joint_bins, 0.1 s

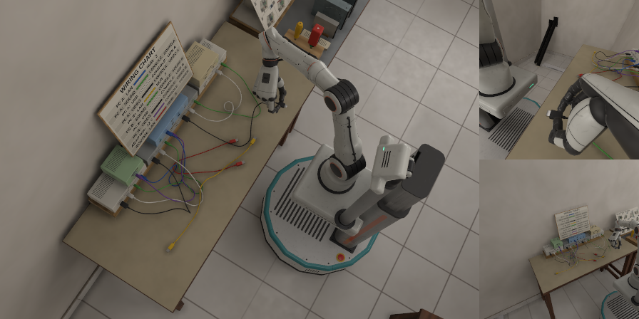R joints 23 21 94 -25 130 -160, 423 -93 65, -44 -3 -90, -10 100 1, 5, tips 25 47 154, 26 83 156, 9 65 89, -14 61 79, -31 59 72. Torso joints 375. Base. Camera 186 834 1973, 13 -31 -94, -85 -52 6

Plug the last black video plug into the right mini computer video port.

131 120 130 136 129 139 0 128 129 128 128 127 128 128 128 128 128 128 128 128 128 128 128 128 128 128
